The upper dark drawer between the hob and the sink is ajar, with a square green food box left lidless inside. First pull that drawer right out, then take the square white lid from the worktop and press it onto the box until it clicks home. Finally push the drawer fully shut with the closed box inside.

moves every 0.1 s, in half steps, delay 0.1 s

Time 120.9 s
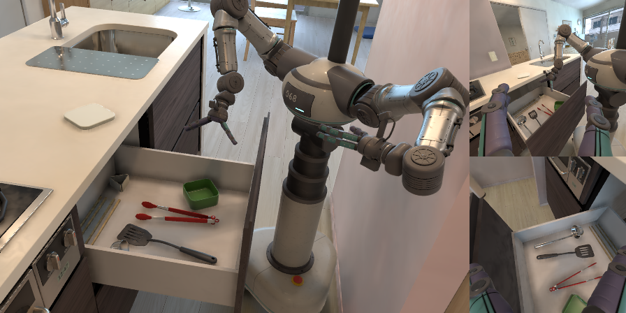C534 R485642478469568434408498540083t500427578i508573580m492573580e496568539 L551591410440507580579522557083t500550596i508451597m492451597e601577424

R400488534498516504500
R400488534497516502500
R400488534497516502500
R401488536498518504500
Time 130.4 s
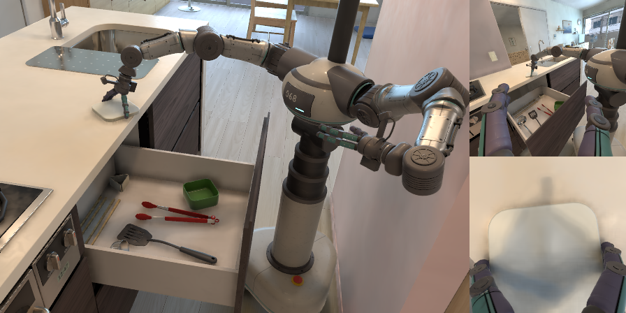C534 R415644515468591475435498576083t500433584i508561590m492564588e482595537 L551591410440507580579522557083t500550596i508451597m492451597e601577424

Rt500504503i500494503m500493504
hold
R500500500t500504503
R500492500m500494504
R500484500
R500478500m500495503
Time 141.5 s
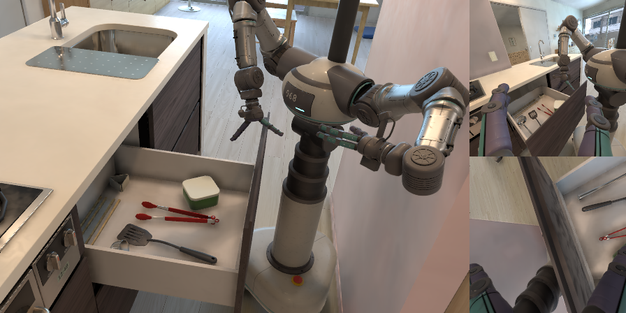C534 R523641478522587455415539535083t500427578i508573580m492573579e509560530 L551591410440507580579522557083t500550596i508451597m492451597e601576424

R598498470491476489500
R585514475493480490500
R559536482495486491500
R530552490498492494500
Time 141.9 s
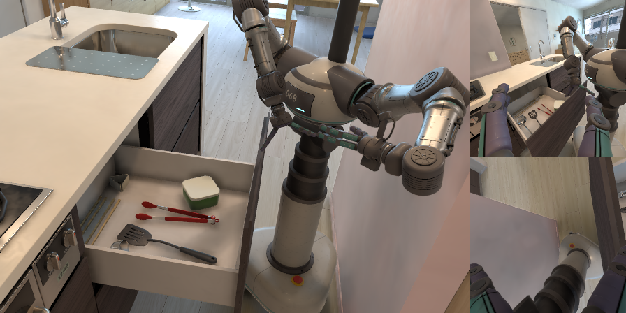C534 R544641471537582456414548517083t500427578i508573580m492573579e510563521 L552591410440507580579522557083t500550596i508451597m492451597e601576424

R508560497
R497556502
R494542502
R496526501
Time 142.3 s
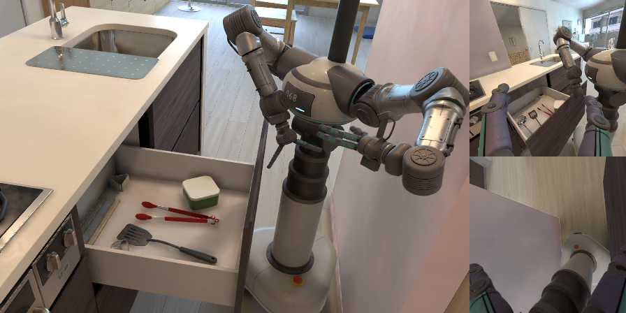C534 R548653470541580456415550513083t500427578i508573580m492573579e505575512 L551591410440507580579522557083t500550596i508451597m492451597e601576424

hold
R500502500
hold
hold
R494500502
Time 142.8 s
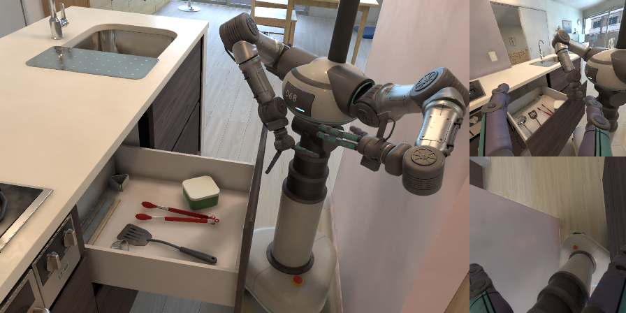C534 R547657470541580456415550513083t500427578i508573580m492573579e504578510 L551591410440507580579522557083t500550596i508451597m492451597e601576424

R485500504
R477500503
R472500504498500501500
R465500504498502504500
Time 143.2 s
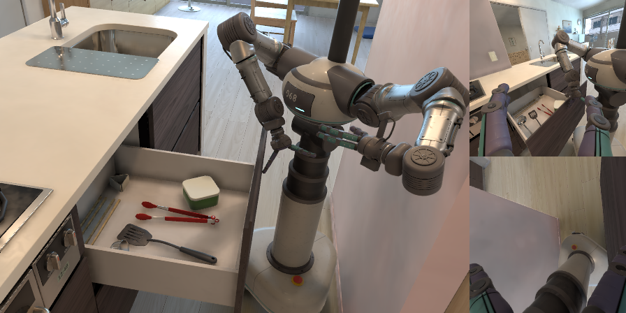C534 R544657470541580456415550513083t500427578i508573580m492573579e502578512 L551591410440507580579522557083t500550596i508451597m492451597e601576424

R454502505498506507500
R439504506496508511500i500506493
R428506508497510515500i500508491m500505494
R415508510496512518500i500510489m500506493
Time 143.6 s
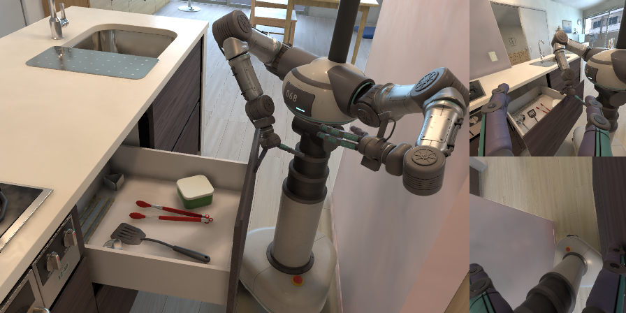C534 R535657472535581453413547515083t500427578i508567586m492569584e498578517 L552591410440507580579522557083t500550596i508451597m492451597e601576424

R406508512493514520500i500511487m500507492
R401510513493516520500i500513485m500508491
R399510512494516522500i500513484m500508490
R399508512494516522500i500513483m500508490
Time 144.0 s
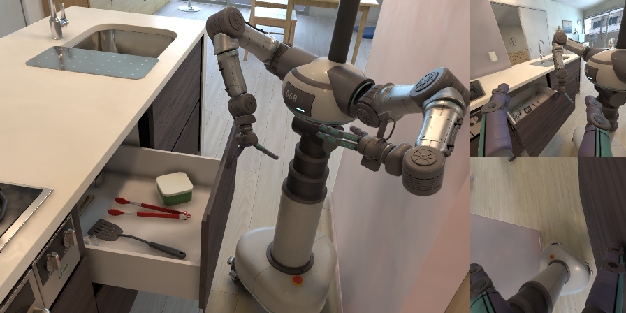C534 R516660474520583447409535522083t500427578i508567586m492570583e494578524 L551591410440507580579522557083t500550596i508451597m492451597e601576424

R399508512494516522500i500512483
R400508511494514522500m500503497
R400508511494514522500i500511484m500500501e487510520
R400508511493516520500
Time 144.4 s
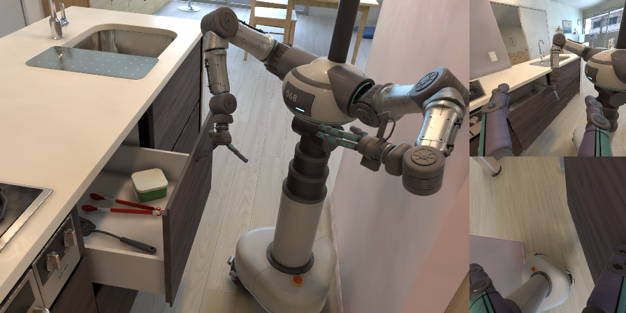C534 R495662476501582443407522531083t500427578i508572581m492574579e490579530 L551591410440507580579522557083t500550596i508451597m492451597e601576424

R400508514495516519500i500511484
R400506514496516521500
R399506512494514522500i500510485
R400506511493514520500m500501499
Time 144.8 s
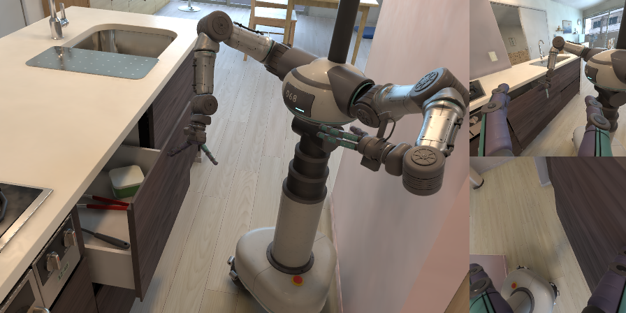C534 R473664479483579441409510540083t500427578i508573579m492572580e486583534 L551591410440507580579522557083t500550596i508451597m492451597e601577424

R405506510493512518500
R415504510496508511500
R427500510499504506500i500509486
R442500509
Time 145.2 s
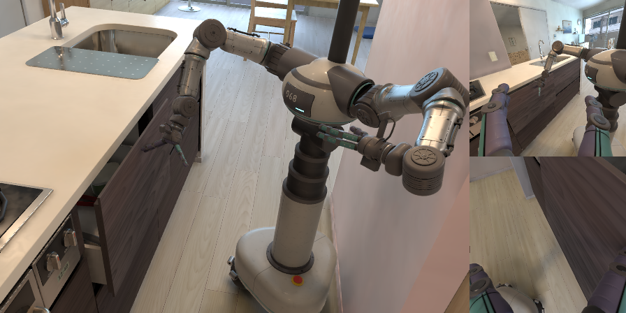C534 R453665481469573440412501547083t500427578i508574579m492573580e483591539 L551591410440507580579522557083t500550596i508451597m492451597e601577424

R456500506
R466498506i500508487
R474498505i500502497
R480500503i500500501
